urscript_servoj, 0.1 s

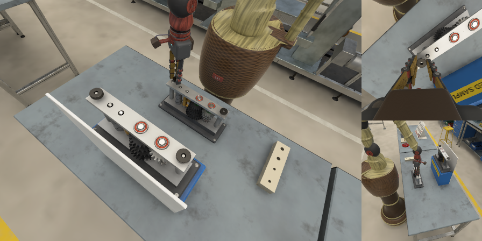R joints 15 -3 47 108 0 28 -162, 425 -106 196, 0 0 -100, 55 83 0, 27. Torso joints 416. Base. Camera 839 164 675, -46 -24 -86, -58 81 8
servoj([0.2678, -0.0498, 0.8227, 1.8819, 0.0060, 0.4844, -2.8280])
rq_move(202)
set_torso([0.416])
set_base([0.000, 0.000, 0.0000])

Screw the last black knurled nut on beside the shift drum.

servoj([0.2995, -0.0379, 0.8211, 1.8699, -0.0025, 0.4846, -2.8527])
rq_move(255)
set_base([0.000, 0.000, 0.0001])
